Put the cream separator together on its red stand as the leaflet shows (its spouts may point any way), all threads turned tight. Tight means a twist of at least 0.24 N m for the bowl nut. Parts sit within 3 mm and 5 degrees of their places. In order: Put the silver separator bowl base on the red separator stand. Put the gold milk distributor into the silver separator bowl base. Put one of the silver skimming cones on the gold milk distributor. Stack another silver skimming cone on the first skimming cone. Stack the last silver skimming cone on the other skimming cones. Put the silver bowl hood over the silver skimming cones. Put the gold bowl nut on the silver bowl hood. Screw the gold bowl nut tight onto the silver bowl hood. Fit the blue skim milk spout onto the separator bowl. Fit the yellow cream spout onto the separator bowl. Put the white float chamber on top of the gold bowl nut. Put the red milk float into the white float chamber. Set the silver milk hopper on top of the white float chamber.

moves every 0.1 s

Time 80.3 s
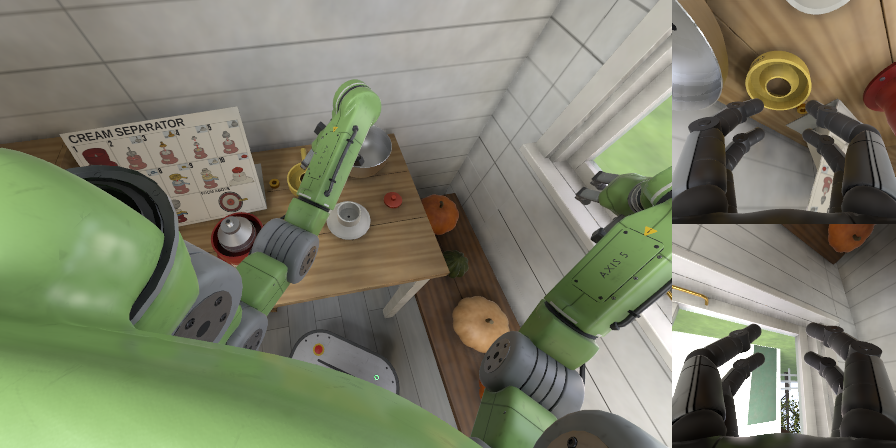C561 R636610322547577544431500572046t518469646i518531646m482531647r482469647e570611247 L486644378462590522450500413044t518530647i518470647m482470646r482530646e478613298

L467518510499473503500
L466519511500474503500e497495521
L465520511500474504500e496497522
Re501500502 L464521511501475505500e495497525
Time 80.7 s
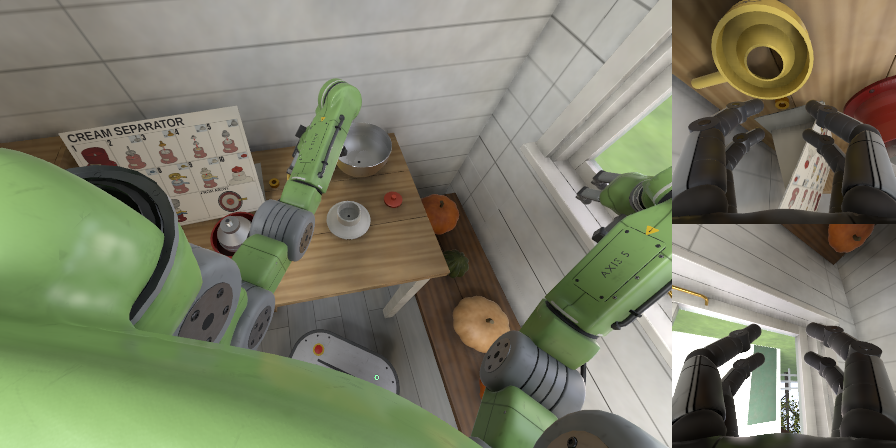C561 R636609322547577544431500572046t518469646i518531646m482531647r482469647e570610247 L472651383452588504487498401044t518530647i518470647m482470646r482530646e476609307

L463522511501476506500
L464522510501478505500
L468520509502482505500
L475517507502487504500
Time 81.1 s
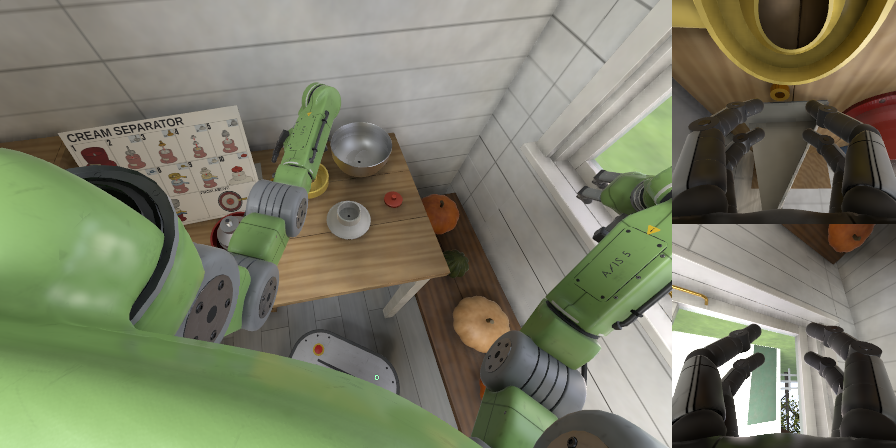C561 R636609322547577544431500572046t518469646i518531646m482531647r482469647e570610247 L457660386446584489517499402044t518530647i518470647m482470646r482530646e474607317

L483514504501492503500
L491508502501496501500
hold
L500499499
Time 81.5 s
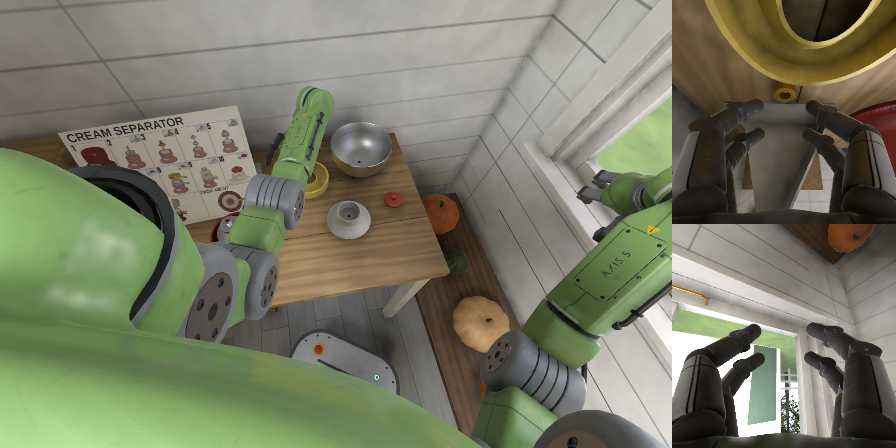C561 R636609322547577544431500572046t518469646i518531646m482531647r482469647e570610247 L454663387446583487523500403044t518530647i518470647m482470646r482530646e472607320

hold
hold
hold
L495506498
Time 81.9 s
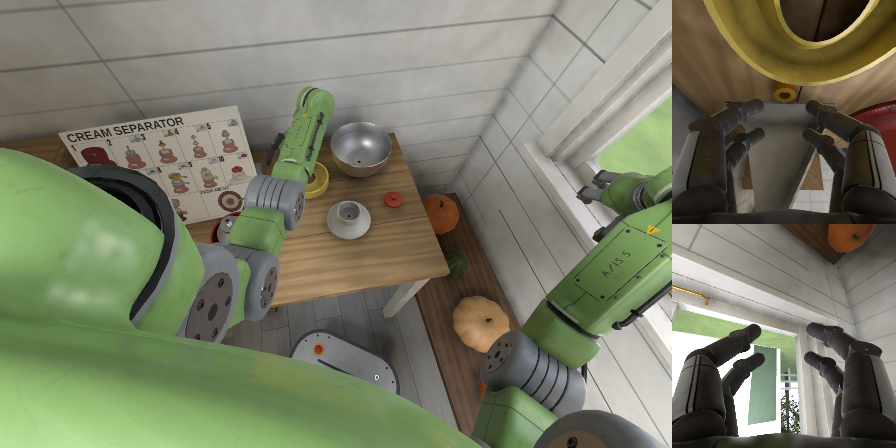C561 R636609322547577544431500572046t518469646i518531646m482531647r482469647e570610247 L454663388446583487522500403044t518530647i518470647m482470646r482530646e472607320

L490514496
L487518496
L487517496501501501500
L489515496
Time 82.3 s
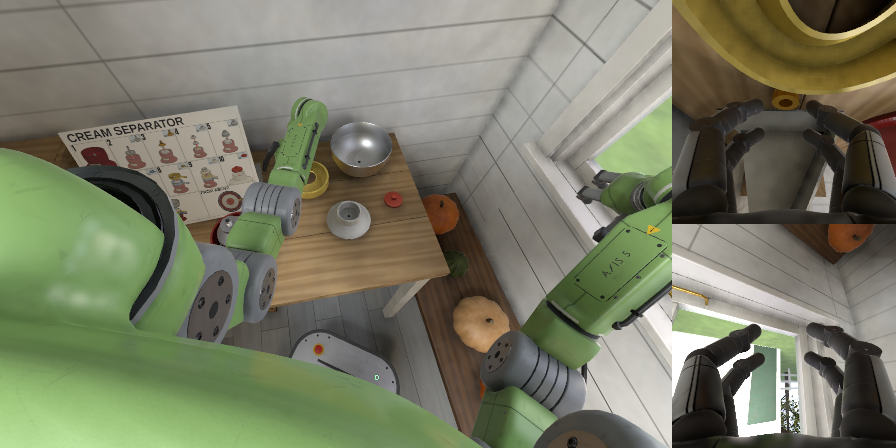C561 R636609322547577544431500572046t518469646i518531646m482531647r482469647e570610247 L449671386445583488522500402044t518530647i518470647m482470646r482530646e470610318

L491513496500500500500
L495506498
L498502499
hold
hold
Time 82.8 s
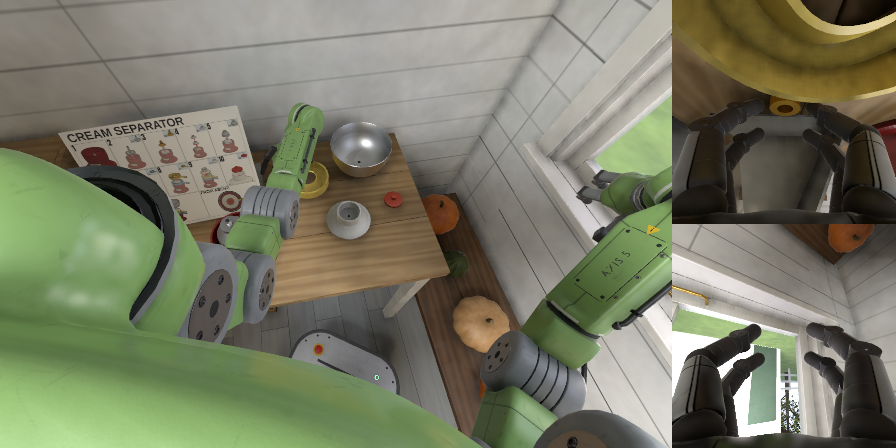C561 R636609322547577544431500572046t518469646i518531646m482531647r482469647e570610247 L447673386445583488522500403043t518530647i518471646m482470646r482530646e469612318

L499500499t500494500i500505500m500505500r500495500
Lt500488500i500511500m500511500r500489500
L499500498t500488500i500512500m500512500r500488500
Lt500496499i500506499m500506499r500494499
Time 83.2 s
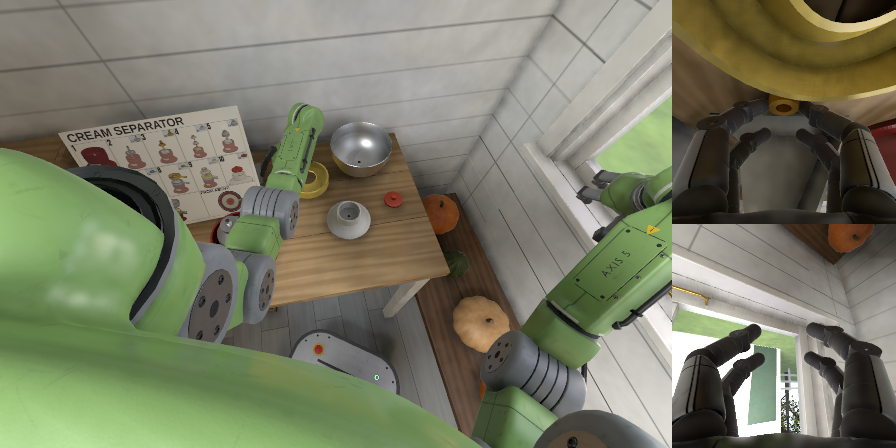C561 R636609322547577544431500572046t518469646i518531646m482531647r482469647e570610247 L447673386445583488522500403028t518521647i518477647m482479646r482521646e469612318

Lt500488495i500518493m500516494r500484494
Lt500480491i500530486m500525488r500475488
Li500528488
Lt500488496i500517495m500504499r500496499
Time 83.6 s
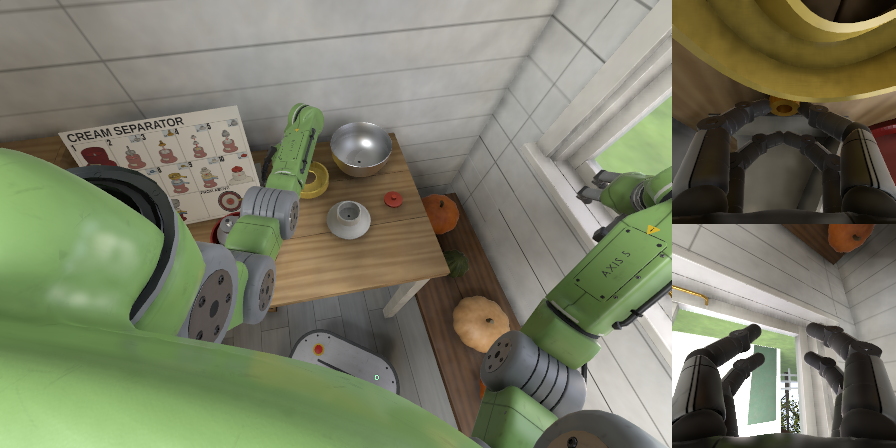C561 R636609322547577544431500572046t518469646i518531646m482531647r482469647e570610247 L447673386445583487522500403025t518521646i518480645m482494640r482506640e469612318

Lt500491497i500512496m500496502r500504502
L501497499
L504488500i500513496
L509477501501501500500
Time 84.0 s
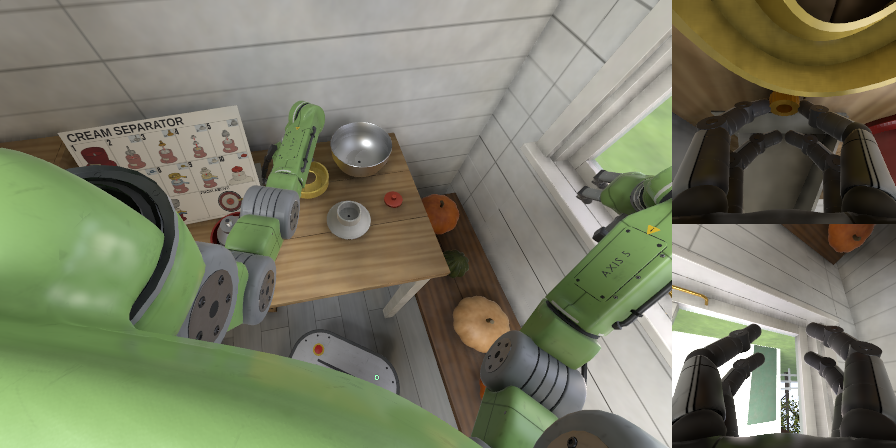C561 R636609322547577544431500572046t518469646i518531646m482531647r482469647e570610247 L448670386445583488522500402026t518521646i518479646m482491642r482509642e469611317

L517468501500506500500
L524465499500512500500t500489496i500515495m500502500r500498500
L530466498500517500500t500487495i500518493m500505498r500495498
L533469497500519501500t500485494i500521492m500508497r500492497
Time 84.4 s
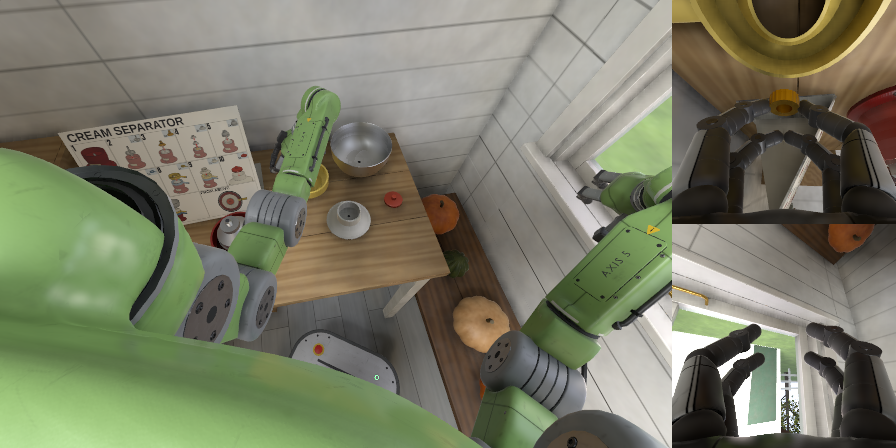C561 R636609322547577544431500573046t518469646i518531646m482531647r482469647e570610247 L459657386444583499503501400026t518521646i518479646m482493641r482507641e473610313

L534472497499520501500t500482493i500524490m500509495r500491495
L532475496499519500500t500480492i500527489m500511495r500489495
L531478496499519500500t500478490i500530486m500513493r500487493
L530479497500520500500
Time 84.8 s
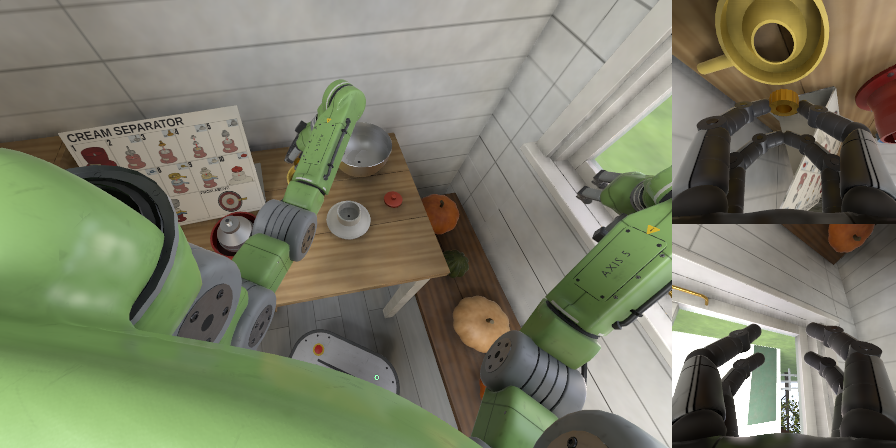C561 R636609322547577544431500573046t518469646i518531646m482531647r482469647e570610247 L472647385446583514475500403025t518520646i518479646m482494641r482506641e477610307

L530479497500520500500t500479491
L530480496500519500500
L530481496499519500500
L530481496500520500500
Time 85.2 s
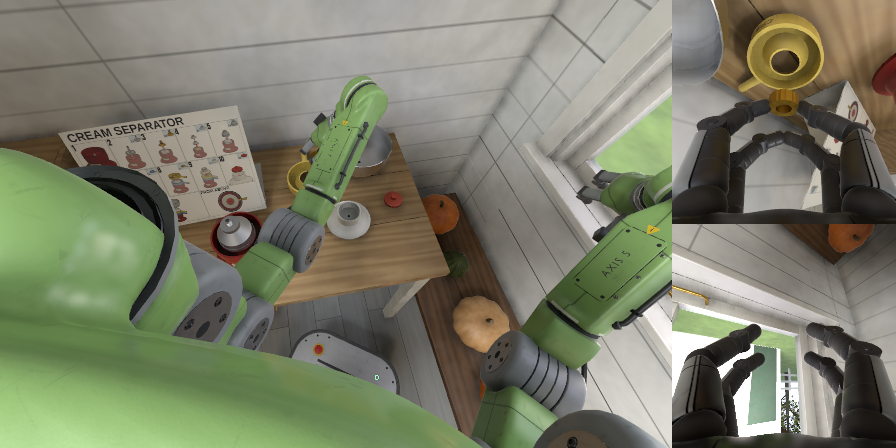C561 R636609322547577544431500573046t518469646i518531646m482531647r482469647e570610247 L486639385452583529448500415025t518520646i518479646m482494641r482505641e481611302

L530481496500520500500
L531480496500519500500
L533479496500519500500
L534479496500519500500
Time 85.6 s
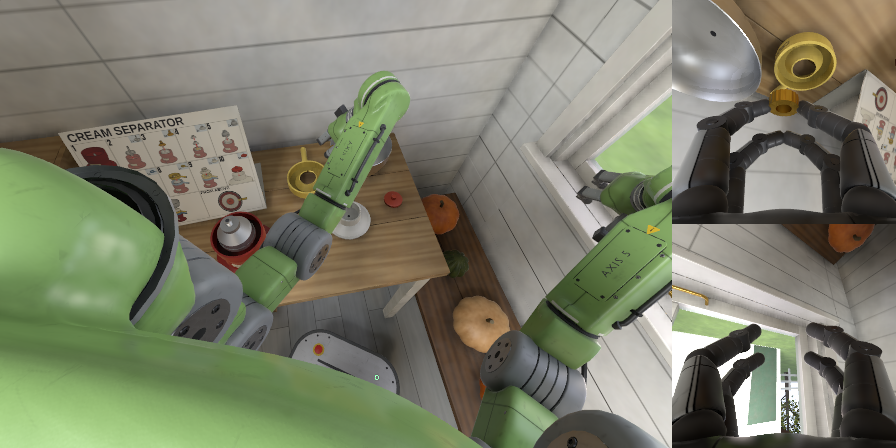C561 R636609322547577544431500573046t518469646i518531646m482531647r482469647e570610247 L499630384462582542426500433025t518520646i518479646m482494641r482505641e484610299

L534479497500518500500
L532480497499516499500
L527483497499512499500
L521486498500508500500
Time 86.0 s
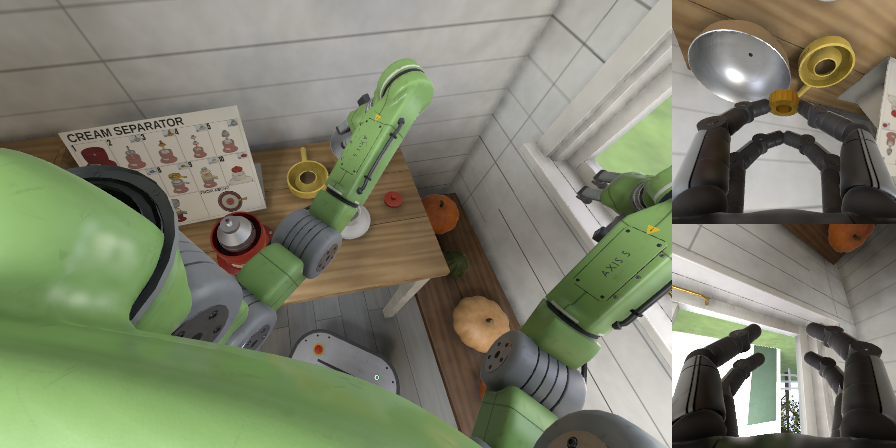C561 R636609322547577544431500573046t518469646i518531646m482531647r482469647e570610247 L513623383471583548414500449025t518520646i518479646m482494641r482505641e488607299

L511492498500505500500
L503496499
hold
hold
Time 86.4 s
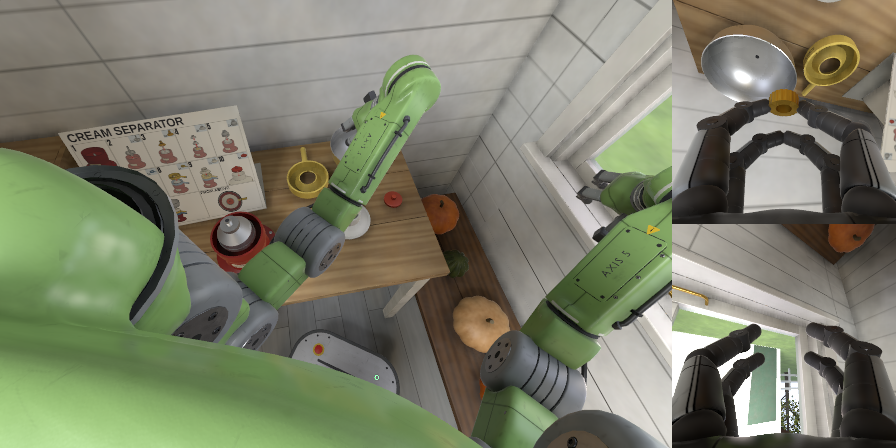C561 R636609322547577544431500572046t518469646i518531646m482531647r482469647e570610247 L515622383473583549412500452025t518520646i518479646m482494641r482505641e489606299

B498501503
B494502512
B488504526
B482506541
